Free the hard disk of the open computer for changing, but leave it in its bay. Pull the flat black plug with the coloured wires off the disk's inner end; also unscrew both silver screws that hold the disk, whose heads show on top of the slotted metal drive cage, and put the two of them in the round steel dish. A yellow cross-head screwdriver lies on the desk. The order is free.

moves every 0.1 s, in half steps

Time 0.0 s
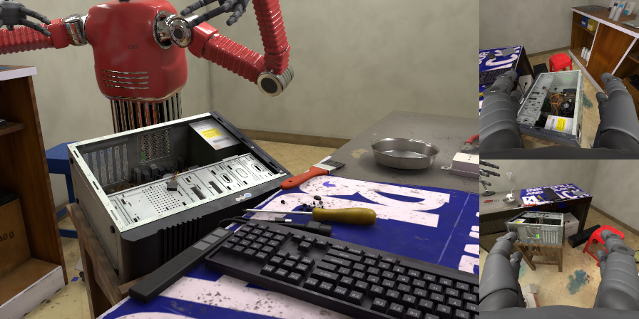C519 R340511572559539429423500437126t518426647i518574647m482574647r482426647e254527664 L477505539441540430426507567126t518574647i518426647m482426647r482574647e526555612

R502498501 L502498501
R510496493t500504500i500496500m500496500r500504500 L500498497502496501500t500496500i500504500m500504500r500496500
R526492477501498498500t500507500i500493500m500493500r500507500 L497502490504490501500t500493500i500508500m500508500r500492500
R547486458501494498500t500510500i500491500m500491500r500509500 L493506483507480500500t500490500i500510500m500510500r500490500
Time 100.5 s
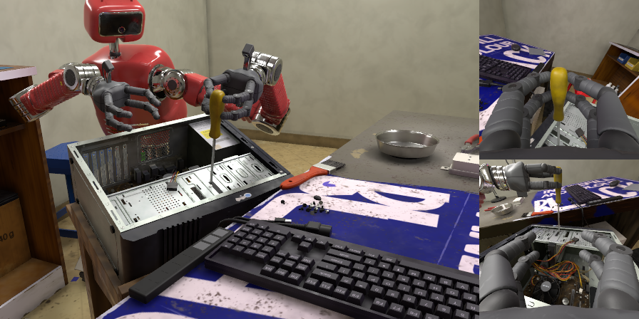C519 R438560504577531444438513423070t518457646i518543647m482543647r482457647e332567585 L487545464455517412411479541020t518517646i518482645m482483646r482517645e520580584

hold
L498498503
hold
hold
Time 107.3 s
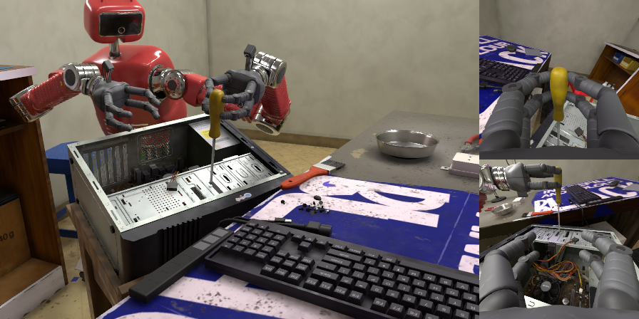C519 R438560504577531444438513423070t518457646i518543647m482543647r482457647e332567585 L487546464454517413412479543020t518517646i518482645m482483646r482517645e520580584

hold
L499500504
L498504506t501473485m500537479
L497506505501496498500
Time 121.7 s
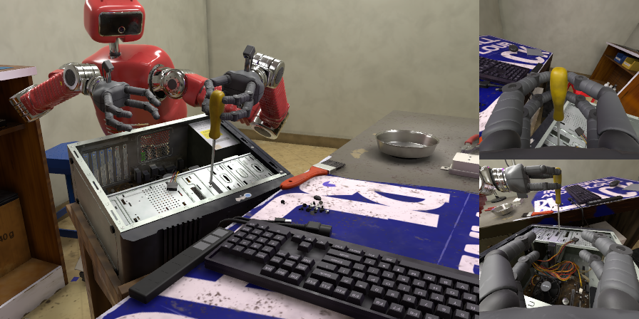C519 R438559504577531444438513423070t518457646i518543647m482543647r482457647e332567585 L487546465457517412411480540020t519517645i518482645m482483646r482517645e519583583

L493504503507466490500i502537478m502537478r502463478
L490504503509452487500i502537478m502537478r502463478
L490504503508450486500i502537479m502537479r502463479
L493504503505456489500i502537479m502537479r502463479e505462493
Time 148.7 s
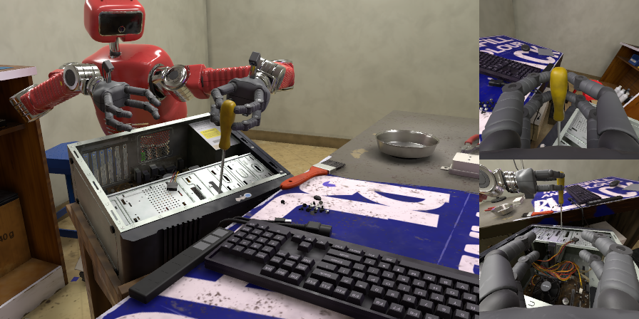C519 R438560504577531444438513423070t518457646i518543647m482543647r482457647e332567585 L493549457466519408407482531020t518517645i518482645m482484646r482517646e526549592

L496504502505480493500e494452508
L493506503503482495500
L493506503505482493500e492460504
L493506503505482493500e493480495
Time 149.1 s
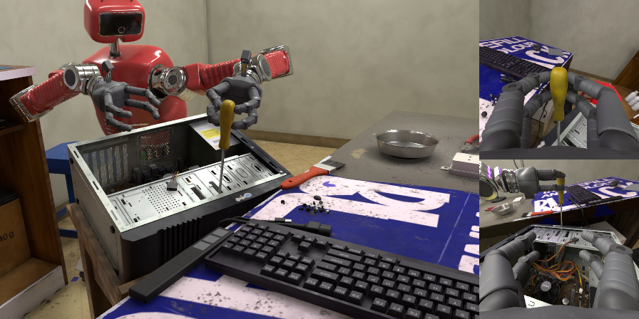C519 R438559504577531444438513423070t518457646i518543647m482543647r482457647e332568585 L492549457479522405403485518020t518517645i518482645m482483646r482517646e524540593

L494506501505476493500
L496506502505474493500e502536484
L497506500505472493500
L497506500505470493500e493528473
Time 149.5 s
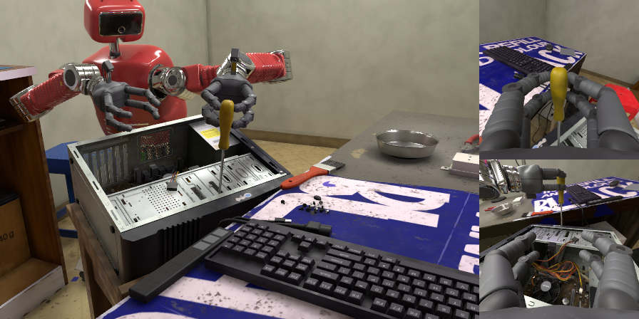C519 R438560504577531444438513423070t518457646i518543647m482543647r482457647e332568585 L492549457497525403401490501020t518517645i518482645m482483646r482517646e524545590

L499506502505470493500e487500473
L499504502506468492500e477454477
L496504502507464490500e461414472
L493504500507462490500
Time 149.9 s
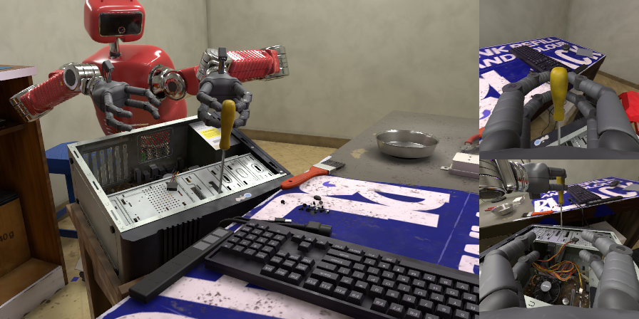C519 R438560504577531444438513423070t518457646i518543647m482543647r482457647e332568585 L492549457520527406403495478020t518517645i518482645m482484646r482517646e519537585

L493504500504464491500
L496502499503470492500
L497500500503480495500
L500496500
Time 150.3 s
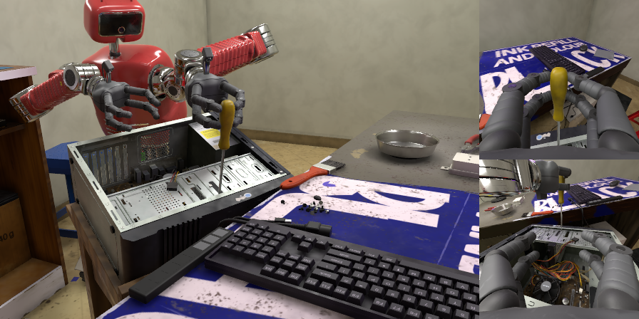C519 R438560504577531444438513423070t518457646i518543647m482543647r482457647e332568585 L491549457541527413409501458020t518517645i518482645m482483646r482517646e510525578

L506492499502504501500
L507492500498522506500
L509492504495538511500
L509496504493544513500e567610541
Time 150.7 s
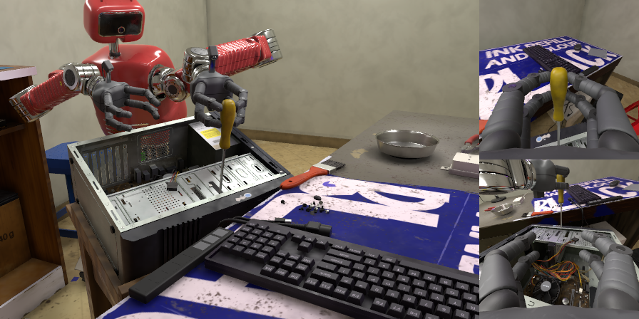C519 R438559504577531444438513423070t518457646i518543647m482543647r482457647e332568585 L492549457528528408405498470020t518517645i518482645m482483646r482517646e516531583

L509496501495542511500e553636526
L503496500494534508500e530644507
L500496500494530508500e504658483
L500496500495526507500
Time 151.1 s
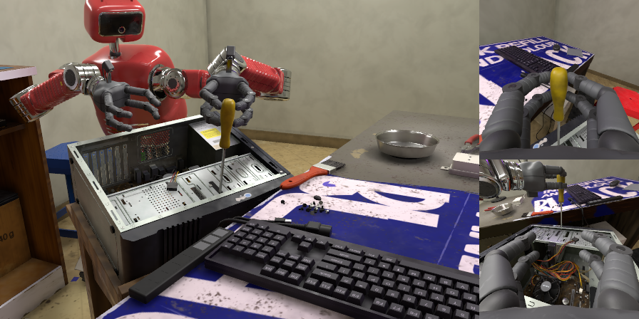C519 R438560504577531444438513423070t518457646i518543647m482543647r482457647e332567585 L492548456501526403401490496020t518517645i518482645m482483646r482517646e523560584

L506500502498524506500
L506498502497524505500
L506496502495526507500
L504498501495524507500e492536497
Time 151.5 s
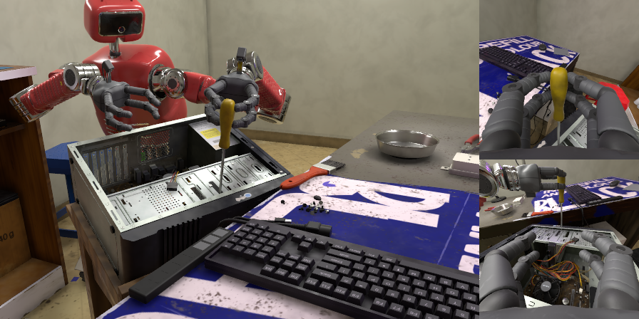C519 R438560504577531444438513423070t518457646i518543647m482543647r482457647e332567585 L492549456483523404402485514020t518517645i518482645m482483646r482517646e521573583

L506496502496530509500e485540487
L507498500496538509500e474546474
L506498499495542511500
L500496500495530507500
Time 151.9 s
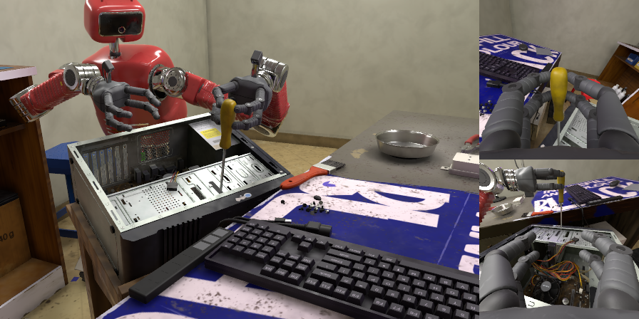C519 R438560504577531444438513423070t518457646i518543647m482543647r482457647e332568585 L493549456458519411410479538020t518517645i518482645m482483646r482517646e517580579

L500496503496512502500
hold
hold
hold
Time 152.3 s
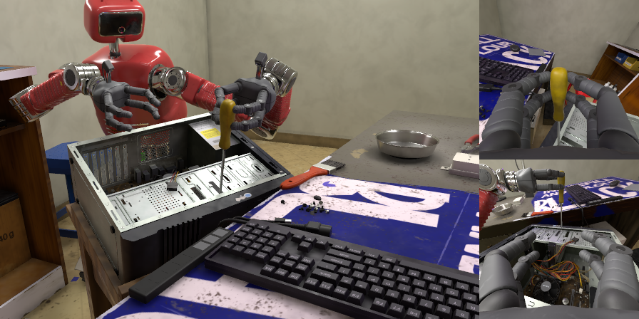C519 R438560504577531444438513423070t518457646i518543647m482543647r482457647e332567585 L493549456454517413412479543020t518517645i518482645m482483646r482517646e516581578

hold
L499496502
L498498503
L499500504
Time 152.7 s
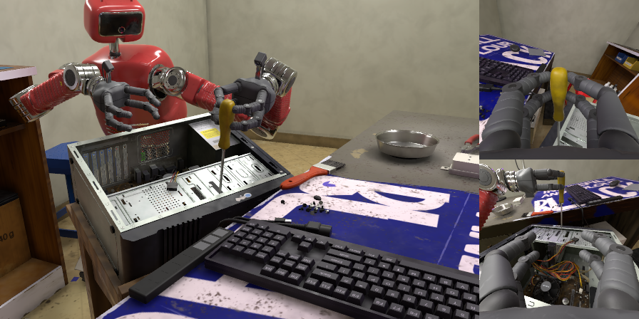C519 R438560504577531444438513423070t518457646i518543647m482543647r482457647e332567585 L492549457454517413412479543020t518517645i518482645m482483646r482517646e516581578

L499504504
L499504504501496498500
L498504503502488497500
L496506502506472492500
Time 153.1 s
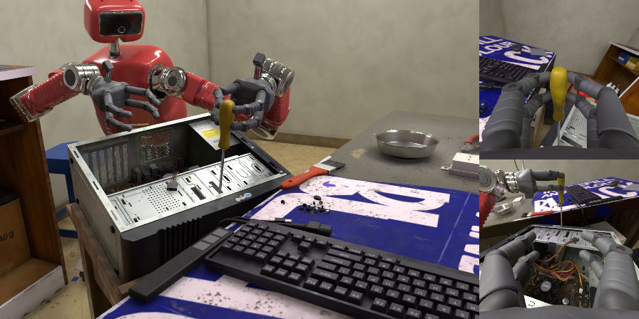C519 R438559504577531444438513423070t518457646i518543647m482543647r482457647e332567585 L492549457457517411410480540020t518517645i518482645m482483646r482517646e517582579

L493506503508460489500
L490504503507454487500
L493504503505460489500
L493504503506468492500
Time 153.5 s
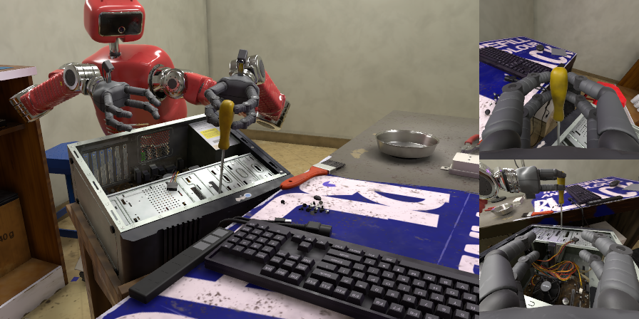C519 R438560504577531444438513423070t518457646i518543647m482543647r482457647e332568585 L492549457485523404402487512020t518517646i518482645m482483646r482517646e521576583

L496504502506472495500
L496506502505474493500e502466494
L496506502505474493500e495478487
L497506500505474493500e484502474
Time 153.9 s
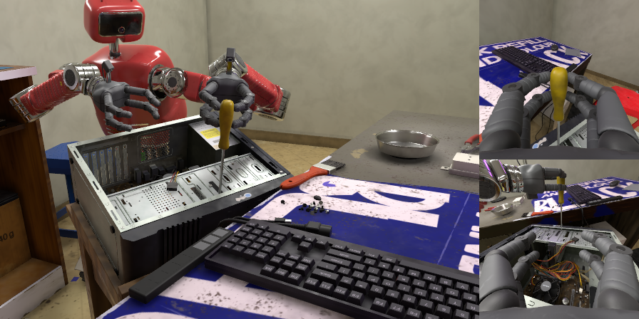C519 R438560504577531444438513423070t518457646i518543647m482543647r482457647e332568585 L492549457504525403401491494020t518517646i518482645m482483646r482517646e521569581

L497506500506470492500e463536452
L496506499507462490500
L491506499507458490500
L490504497507462490500e444524440
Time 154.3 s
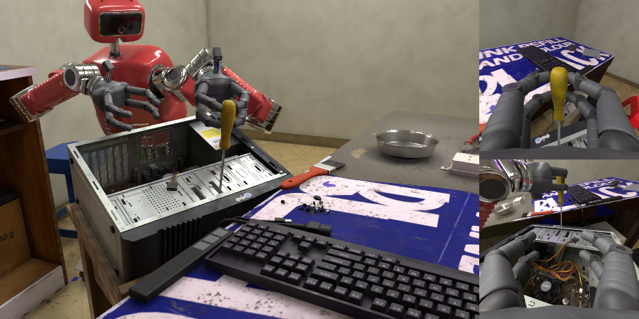C519 R438559504577531444438513423070t518457646i518543647m482543647r482457647e332568585 L492549457529527408405498469020t518517645i518482645m482483646r482517646e512577570

L493504500506472492500e467498464
L497504500503484495500
hold
hold
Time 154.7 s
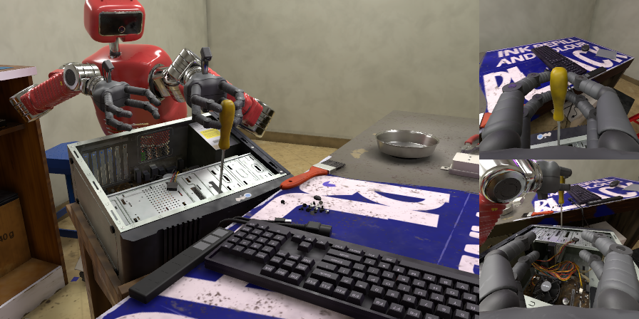C519 R438559504577531444438513423070t518457646i518543647m482543647r482457647e332567585 L491549457542527413410502457020t518517645i518482645m482483646r482517646e507576565

hold
L502498501
L503494500500502503500
L506492499498522506500
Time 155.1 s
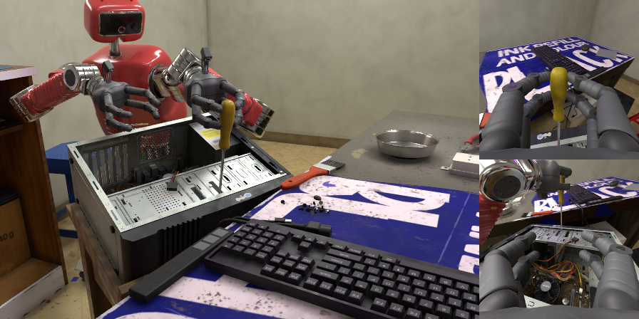C519 R438560504577531444438513423070t518457646i518543647m482543647r482457647e332567585 L492549457541528413409502458020t518517645i518482645m482483646r482517646e507576565

L509492501495542511500
L514492505492552514500
L507494505493546513500
L502492504496536509500
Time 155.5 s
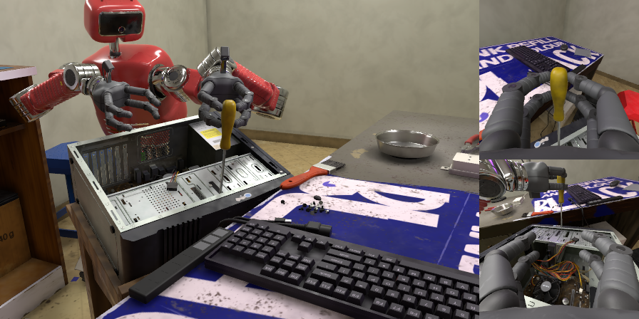C519 R438559504577531444438513423070t518457646i518543647m482543647r482457647e332567585 L492549456511526404401493487020t518517645i518482645m482483646r482517646e520565580

L500494503497528508500e528420550
L503494502497524508500
L506496502497524508500
L503496502498524506500
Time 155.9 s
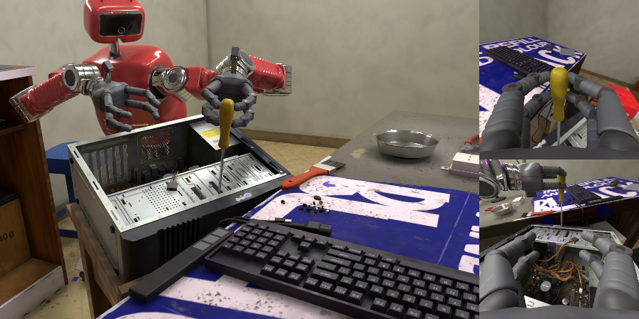C519 R438560504577531444438513423070t518457646i518543647m482543647r482457647e332568585 L492549456492525403401488505020t518517645i518482645m482483646r482517646e525552589

L506496502498524506500e504476515
L504498501498524506500
L506496502495524507500
L506496502495524507500
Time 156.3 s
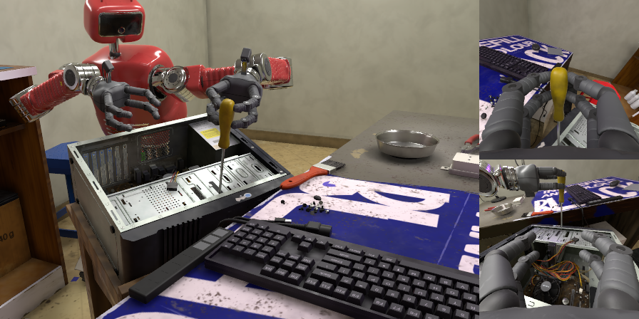C519 R438560504577531444438513423070t518457646i518543647m482543647r482457647e332568585 L492549456477523405403484520020t518517645i518482645m482483646r482517646e525548591

L506496502497522508500
L503498500497524508500
L503498500497524505500
L500498500497522505500
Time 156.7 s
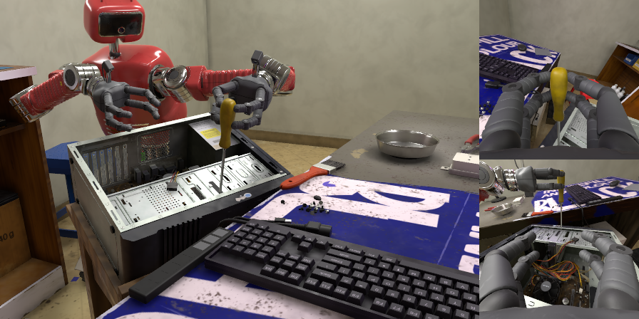C519 R438560504577531444438513423070t518457646i518543647m482543647r482457647e332568585 L493549456459518411410480538020t518517645i518482645m482483646r482517646e525554589

L499498502498514503500
hold
hold
L498498503
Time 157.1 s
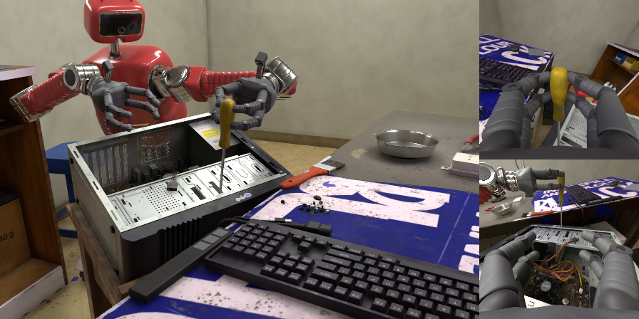C519 R438560504577531444438513423070t518457646i518543647m482543647r482457647e332568585 L493549456453517413412479543020t518517645i518482645m482483646r482517646e525556588

hold
L498500503
L500504503500498500500
L500506503501494498500
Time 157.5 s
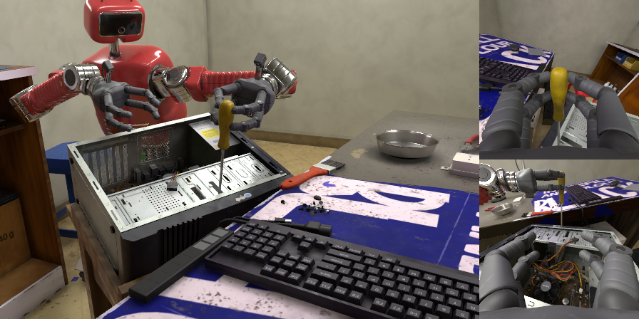C519 R438560504577531444438513423070t518457646i518543647m482543647r482457647e332568585 L492549457453517413412479543020t518517645i518482645m482483646r482517646e525555588

L499504504502490497500
L498506503503486495500
L498506503503482495500
L496506502503480495500
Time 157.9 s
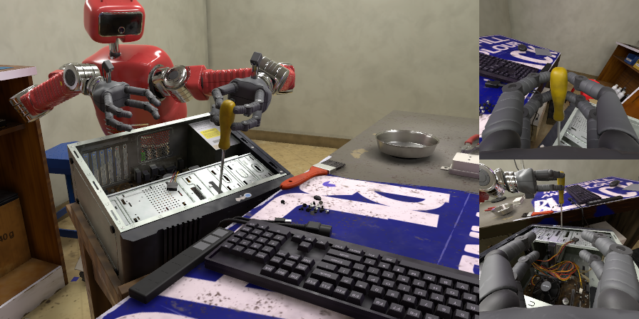C519 R438560504577531444438513423070t518457646i518543647m482543647r482457647e332568585 L493549457463518409408481534020t518517645i518482645m482484646r482517646e526552591

L495506504505480493500e499458512
L495504504505480493500e495454507
L492506504505480493500e495466504
L492506501505480493500e495484497
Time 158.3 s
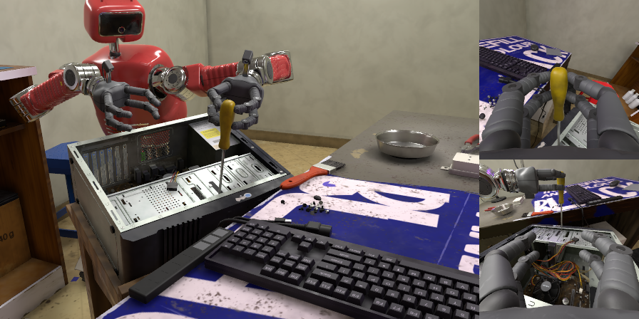C519 R438560504577531444438513423070t518457646i518543647m482543647r482457647e332568585 L492549457477521405403484520020t518517645i518482645m482483646r482517646e525544593

L494506501505476493500
L494506501506470492500
L494506501506466492500
L497506500506464492500
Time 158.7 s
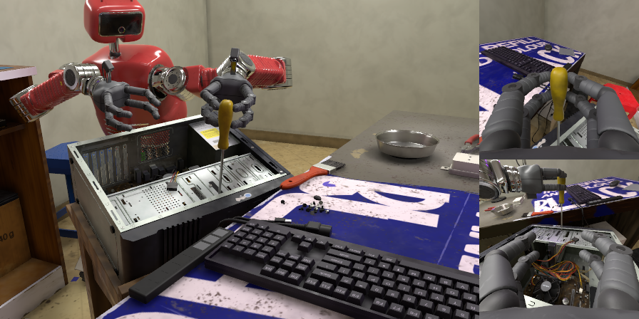C519 R438560504577531444438513423070t518457646i518543647m482543647r482457647e332568585 L491549457496525403401490501020t518517646i518482645m482483646r482517646e524550589

L500506500506464492500e467626432
L500506500506460492500
L491506499507452487500
L490504497507454487500
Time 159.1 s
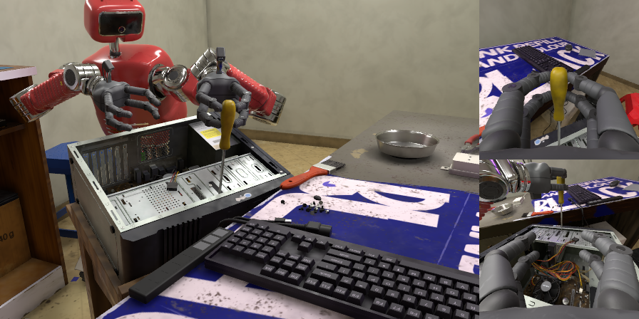C519 R438559504577531444438513423070t518457646i518543647m482543647r482457647e332567585 L492549457525527407404497473020t518517645i518482645m482484646r482517646e515573573

L491502499506466492500e446526442
L497498500503478495500e470506469
L500494500
L503492500500506503500
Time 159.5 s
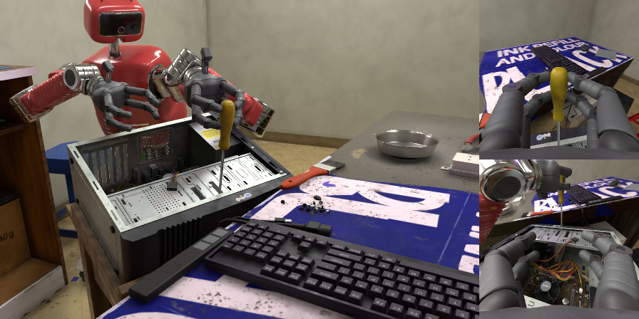C519 R438560504577531444438513423070t518457646i518543647m482543647r482457647e332568585 L491549456541528413410502457020t518517645i518482645m482483646r482517646e507576565

L508492503497530508500
L511494505493548513500
L511494505492552514500
L505492503493542513500
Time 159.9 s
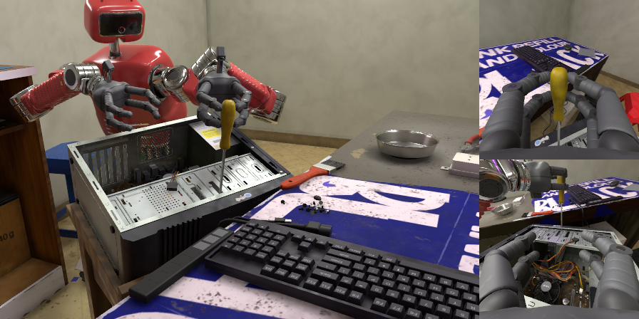C519 R438559504577531444438513423070t518457646i518543647m482543647r482457647e332567585 L492549456515527405402494483020t518517645i518482645m482484646r482517646e519568578

L502492501496532509500
L500494503497526508500e523430546
L503496502498526506500
L506496502498524506500
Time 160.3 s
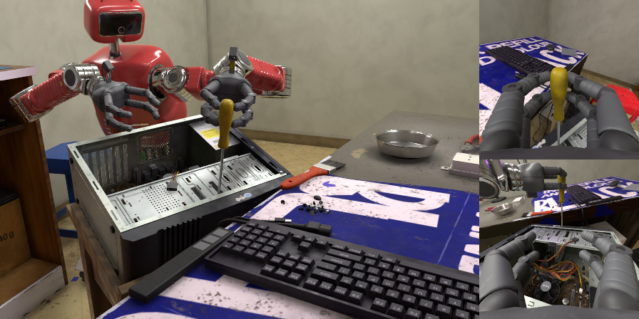C519 R438560504577531444438513423070t518457646i518543647m482543647r482457647e332568585 L492548456494525403401489503020t518517645i518482645m482483646r482517646e524553588

L506498502497524508500
L505498503497524508500e506484516
L506496502498524506500
L504496501498524506500
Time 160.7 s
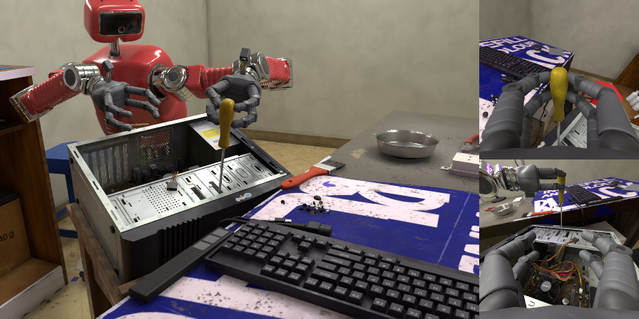C519 R438559504577531444438513423070t518457646i518543647m482543647r482457647e332567585 L492548457477522405403484520020t518517645i518482645m482483646r482517646e525549591

L504500501498522506500
L504496501495522507500
L502496501495524507500
L500496500495524507500
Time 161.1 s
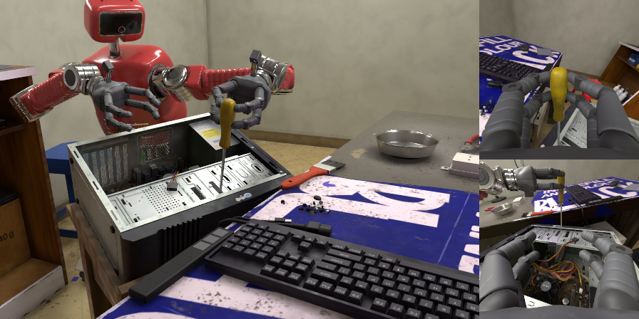C519 R438560504577531444438513423070t518457646i518543647m482543647r482457647e332567585 L493549456461519410409480535020t518517645i518482645m482483646r482517646e525553590

L500498500497518505500
hold
hold
L498498503
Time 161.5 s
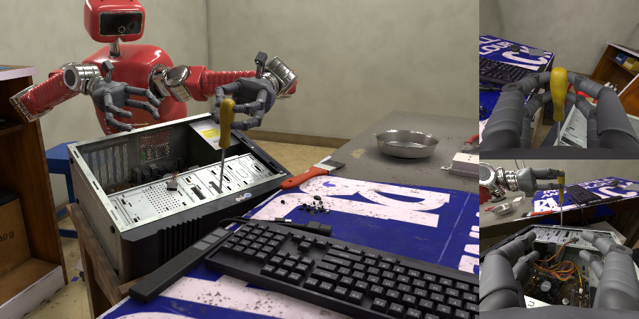C519 R438560504577531444438513423070t518457646i518543647m482543647r482457647e332567585 L493549456454517413412479543020t518517645i518482645m482483646r482517646e525555588

hold
hold
hold
L503498502
